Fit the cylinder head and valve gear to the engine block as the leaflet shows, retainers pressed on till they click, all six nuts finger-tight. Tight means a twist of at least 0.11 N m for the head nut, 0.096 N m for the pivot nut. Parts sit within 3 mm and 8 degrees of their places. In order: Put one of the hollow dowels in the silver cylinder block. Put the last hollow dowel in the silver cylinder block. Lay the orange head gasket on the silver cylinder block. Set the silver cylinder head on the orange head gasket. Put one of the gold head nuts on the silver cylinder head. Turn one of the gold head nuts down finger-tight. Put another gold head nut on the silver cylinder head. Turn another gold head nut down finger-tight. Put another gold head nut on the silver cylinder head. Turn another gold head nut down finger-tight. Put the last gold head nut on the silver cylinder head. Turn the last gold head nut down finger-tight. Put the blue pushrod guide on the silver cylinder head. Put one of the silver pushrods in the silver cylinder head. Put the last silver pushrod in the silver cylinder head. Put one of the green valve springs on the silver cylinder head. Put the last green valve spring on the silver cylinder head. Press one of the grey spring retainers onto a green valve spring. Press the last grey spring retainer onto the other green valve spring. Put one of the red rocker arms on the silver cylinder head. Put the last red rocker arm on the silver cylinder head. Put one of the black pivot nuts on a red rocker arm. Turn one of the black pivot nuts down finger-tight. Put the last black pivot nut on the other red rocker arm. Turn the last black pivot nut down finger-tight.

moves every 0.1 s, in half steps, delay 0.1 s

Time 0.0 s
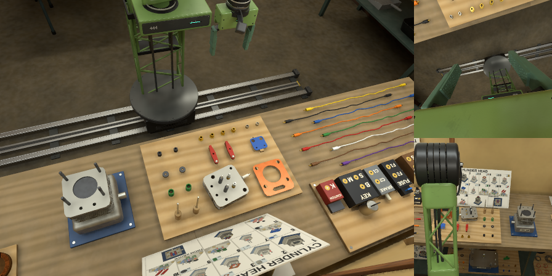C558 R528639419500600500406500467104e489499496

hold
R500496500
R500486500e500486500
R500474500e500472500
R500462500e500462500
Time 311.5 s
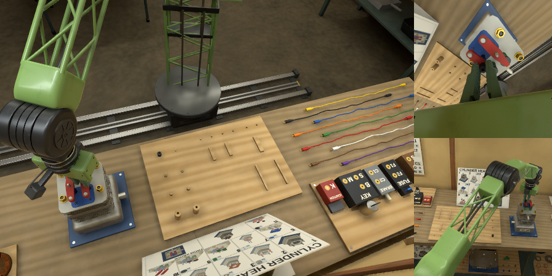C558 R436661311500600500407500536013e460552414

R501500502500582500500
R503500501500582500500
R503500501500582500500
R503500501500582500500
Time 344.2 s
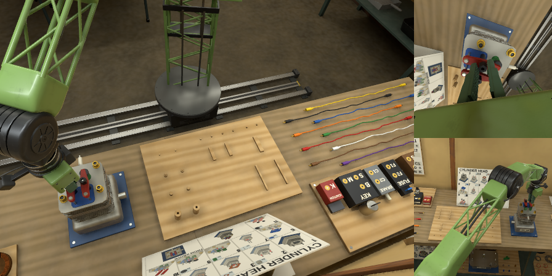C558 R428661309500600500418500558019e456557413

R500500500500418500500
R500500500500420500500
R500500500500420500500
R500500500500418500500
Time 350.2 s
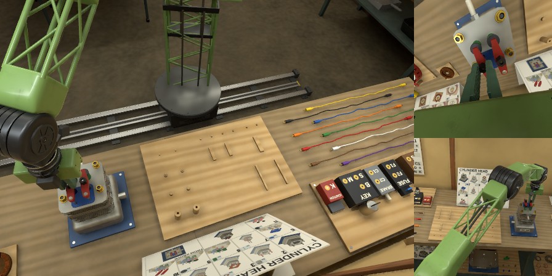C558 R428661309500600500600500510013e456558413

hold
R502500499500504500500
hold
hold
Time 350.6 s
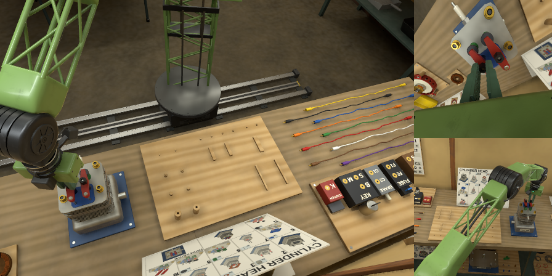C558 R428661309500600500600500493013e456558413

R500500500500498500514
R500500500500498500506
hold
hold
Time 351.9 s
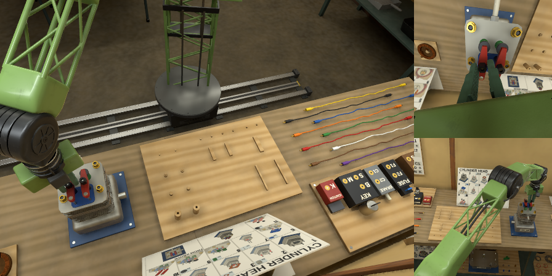C558 R428661309500600500566500575019e456557413

R500500500500418500500
R500500500500418500500
R500500500500420500500
R500500500500420500500
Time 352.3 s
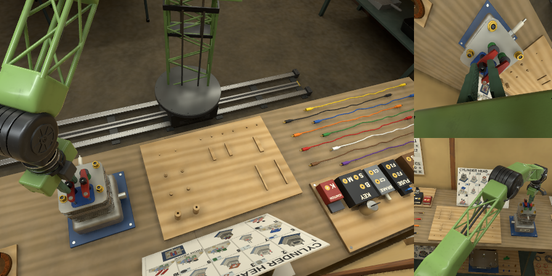C558 R428661309500600500517500599019e456557413

R500500500500418500500
R500500500500418500500
R500500500500418500500
R500500500500418500500
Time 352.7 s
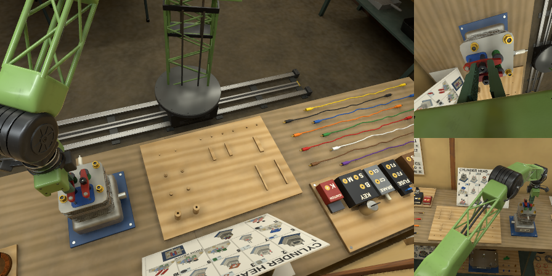C558 R428661309500600500450500587019e456557413

R500500500500420500500
R500500500500420500500
R500500500500418500500
R500500500500418500500
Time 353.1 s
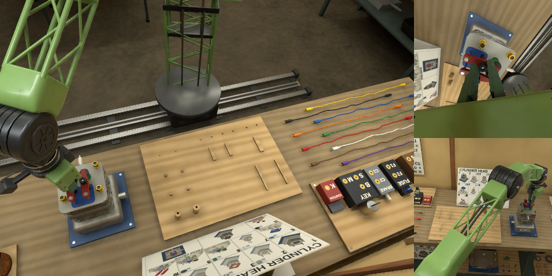C558 R428661309500600500413500549019e456557413

R500500500500418500500
R500500500500418500500
R500500500500420500500
R500500500500420500500
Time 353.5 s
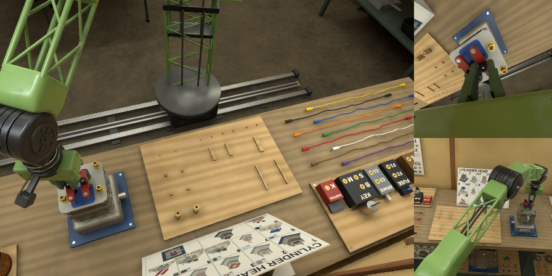C558 R428661309500600500401500488019e456557413

R500500500500418500500
R500500500500418500500
R500500500500422500500
R500500500500446500500
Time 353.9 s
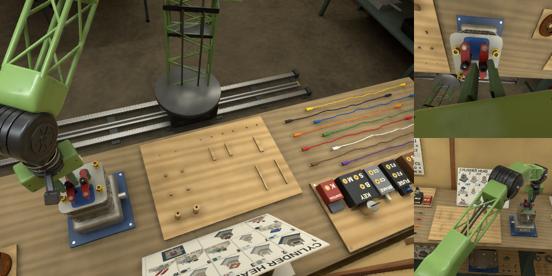C558 R428661309500600500426500433019e456557413

hold
hold
R500500500500500500500
hold
R500500500500500500481
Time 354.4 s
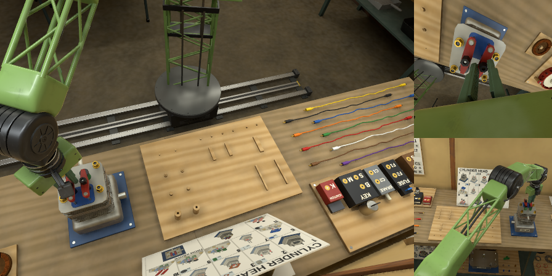C558 R428661309500600500444500417019e456557413

hold
hold
hold
R501500502500502500500
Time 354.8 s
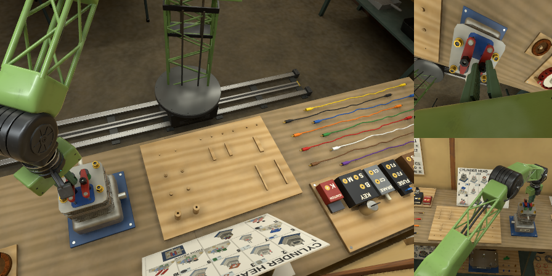C558 R428661308500600500444500417013e456557413

R501500502500528500500
R501500502500560500500
R501500502500576500500
R501500502500580500500
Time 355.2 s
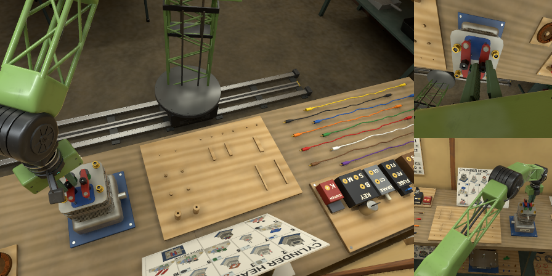C558 R428661308500600500423500436013e456557413

R501500502500582500500
R501500502500582500500
R501500502500580500500
R501500502500580500500
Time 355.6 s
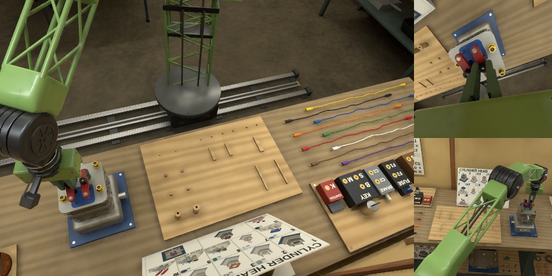C558 R428661308500600500400500492013e456557413

R501500502500582500500
R501500502500582500500
R501500502500582500500
R501500502500582500500
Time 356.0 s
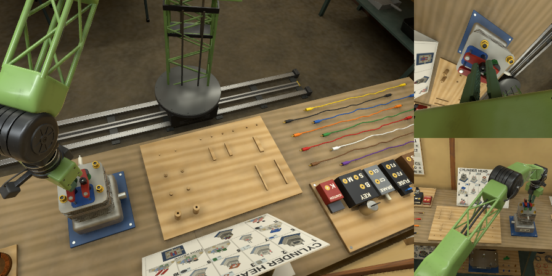C558 R428661308500600500414500550013e456557413

R501500502502580499500
R501500502502580499500
R501500502500582500500
R501500502500582500500
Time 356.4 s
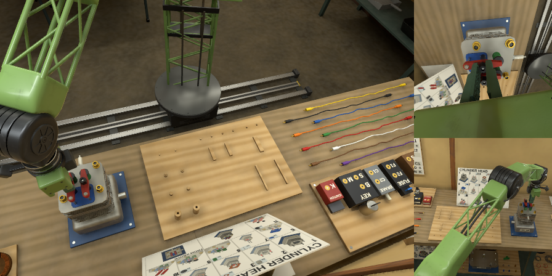C558 R428661308500600500458500591013e456558413

R501500502500580500500
R501500502500580500500
R501500502500582500500
R501500502500582500500
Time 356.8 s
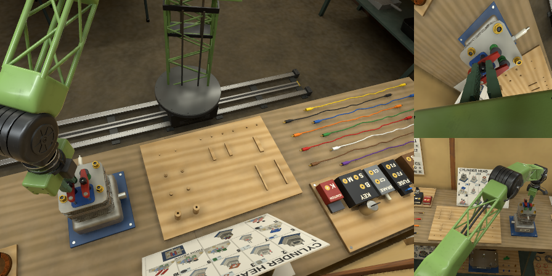C558 R428661308500600500517500599013e456557413

R501500502500576500500
R501500502500548500500
hold
R501500502502506499500
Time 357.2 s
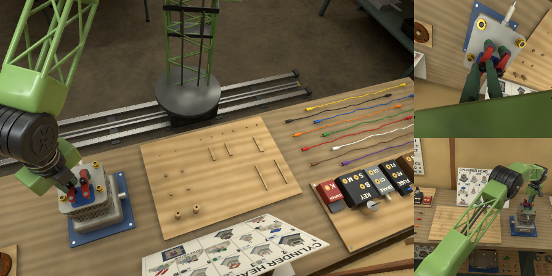C558 R428661308500600500556500583014e456557413

hold
hold
R501500502500500500514
R501500502500500500505
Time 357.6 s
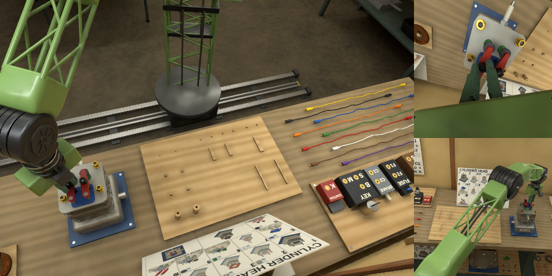C558 R428661308500600500557500582017e456558413

hold
hold
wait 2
R500490500
R500476500500498500540
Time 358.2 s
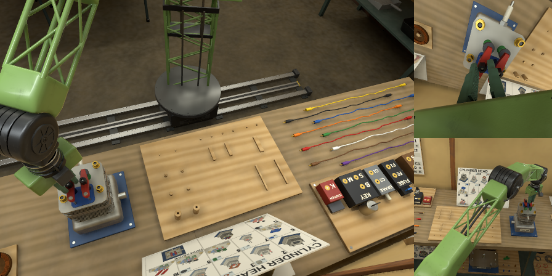C558 R428661309500600500557500582019e456557413

R497454505500492500540
R496440512500484500540
R494430519500476500540
R492428522500470500540
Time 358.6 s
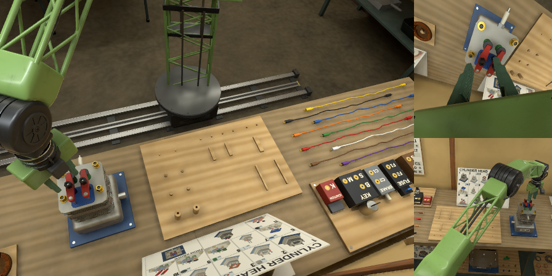C558 R427652310500600500552500585048e456552415

R492432522500470500540
R492436520500472500528
R494450515500478500500
R497470509502486499500
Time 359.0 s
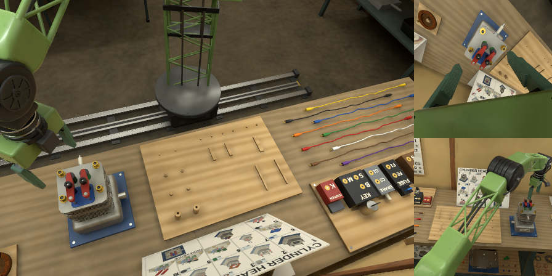C558 R426637314500600500532501595104e456541421

R499488504
hold
hold
hold
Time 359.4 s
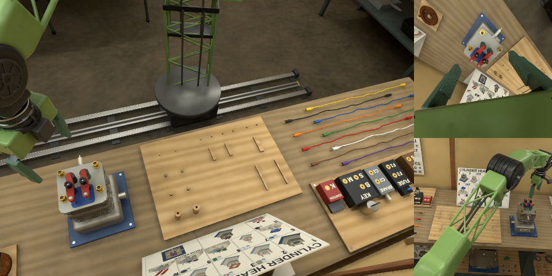C558 R425633316500600500526500597104e456538422

hold
hold
hold
hold
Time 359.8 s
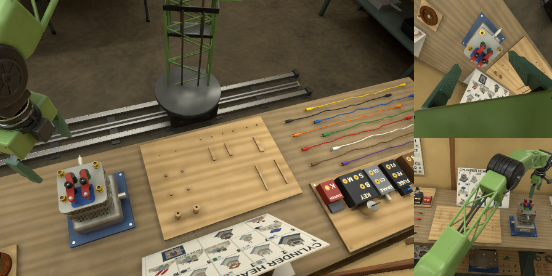C558 R425633316500600500526500597104e456539422

hold
hold
hold
hold
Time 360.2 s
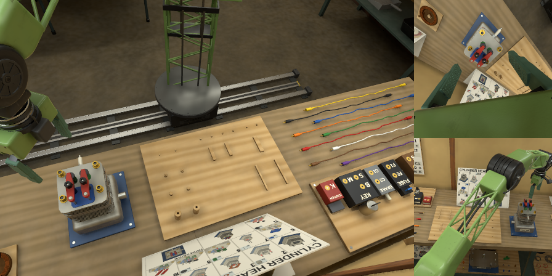C558 R425633316500600500526500597104e456539422

done
